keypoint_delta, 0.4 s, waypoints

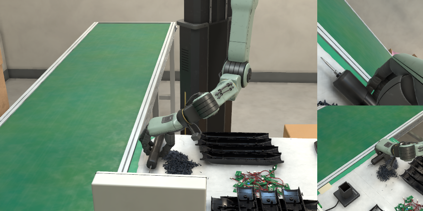R -35 796 1357, -21 95 23, -97 -24 10, 27, tips 20 32 149, 27 78 150, 5 78 150, -16 74 145. Camera 824, -1 42 91, 100 3 0

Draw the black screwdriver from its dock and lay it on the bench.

R500501500504501499495499500t500499500i500501500m500501500r500501500
